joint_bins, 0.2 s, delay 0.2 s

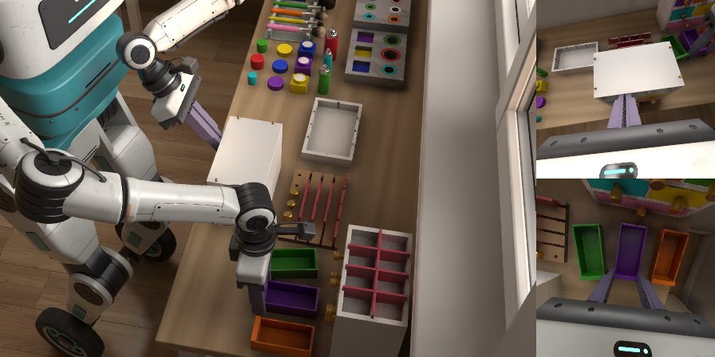R joints 85 24 -109 63 -85 67 23, 584 -183 19, 5 1 -100, 29 -96 0, 49. L joints 91 8 -109 126 -126 99 135, 380 42 110, 56 14 -82, 25 -97 0, 3. Torso joints 344. Base. Camera 871 -745 1090, -28 58 -76, 90 44 0

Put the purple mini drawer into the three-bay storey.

128 128 128 128 128 128 128 78 128 128 128 128 128 128 128 37 128 128 128 128
